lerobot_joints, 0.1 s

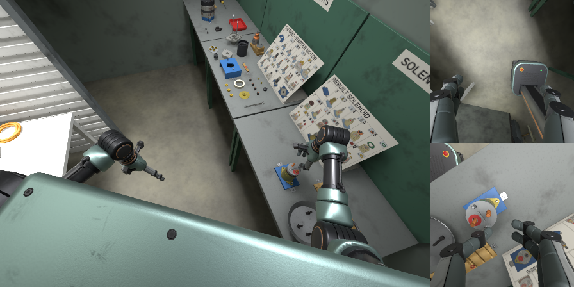R joints 17 5 80 6 -89 -3, 537 -274 944, 13 0 -99, 99 4 13, 32, tips 0 -25 145, 12 24 147, -12 24 147. L joints -27 44 123 38 -88 113, 292 360 979, 0 0 -100, 0 -100 0, 126, tips 0 75 145, 12 -74 147, -12 -74 147. Torso joints 915. Base. Camera 115 19 1660, 49 12 -86, 25 -97 0
{"right_j1.pos": 16.6, "right_j2.pos": 5.4, "right_j3.pos": 80.3, "right_j4.pos": 5.6, "right_j5.pos": -89.5, "right_j6.pos": -3.4, "right_grip.pos": 25, "right_thumb_x.pos": 0.0, "right_thumb_y.pos": -25.3, "right_thumb_z.pos": 145.5, "right_index_x.pos": 11.5, "right_index_y.pos": 23.8, "right_index_z.pos": 146.9, "right_middle_x.pos": -11.5, "right_middle_y.pos": 23.7, "right_middle_z.pos": 146.9, "left_j1.pos": -26.7, "left_j2.pos": 44.2, "left_j3.pos": 123.2, "left_j4.pos": 38.4, "left_j5.pos": -88.4, "left_j6.pos": 112.5, "left_grip.pos": 100, "left_thumb_x.pos": 0.0, "left_thumb_y.pos": 75.1, "left_thumb_z.pos": 145.4, "left_index_x.pos": 11.5, "left_index_y.pos": -74.1, "left_index_z.pos": 146.5, "left_middle_x.pos": -11.5, "left_middle_y.pos": -74.1, "left_middle_z.pos": 146.5, "t1.pos": 915.1, "forward.pos": 0.0, "left.pos": 0.0, "turn_left.pos": 0.0}

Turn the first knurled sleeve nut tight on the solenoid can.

{"right_j1.pos": 16.4, "right_j2.pos": 5.1, "right_j3.pos": 79.5, "right_j4.pos": 2.1, "right_j5.pos": -89.0, "right_j6.pos": 24.8, "right_grip.pos": 28, "right_thumb_x.pos": 0.0, "right_thumb_y.pos": -29.4, "right_thumb_z.pos": 147.0, "right_index_x.pos": 11.5, "right_index_y.pos": 23.9, "right_index_z.pos": 146.9, "right_middle_x.pos": -11.5, "right_middle_y.pos": 23.8, "right_middle_z.pos": 146.8, "left_j1.pos": -26.5, "left_j2.pos": 44.0, "left_j3.pos": 123.1, "left_j4.pos": 38.3, "left_j5.pos": -88.7, "left_j6.pos": 112.4, "left_grip.pos": 100, "left_thumb_x.pos": 0.0, "left_thumb_y.pos": 75.2, "left_thumb_z.pos": 145.4, "left_index_x.pos": 11.5, "left_index_y.pos": -74.1, "left_index_z.pos": 146.5, "left_middle_x.pos": -11.5, "left_middle_y.pos": -74.1, "left_middle_z.pos": 146.5, "t1.pos": 914.7, "forward.pos": -0.1, "left.pos": -0.1, "turn_left.pos": 0.0}
